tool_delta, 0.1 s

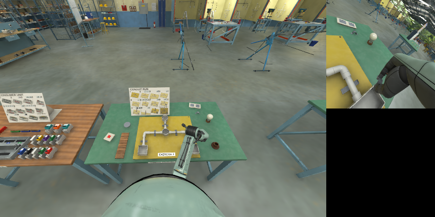R 278 797 441, 0 100 0, 89 0 45, 9, tips 19 37 148, 21 77 150, 8 54 76, -14 51 68. Base. Head 0 45. Camera 891, 0 71 71, 100 0 0

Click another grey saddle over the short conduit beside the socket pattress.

R537482504501501525491t501512497i501489497m500500500r500500500 B500500500
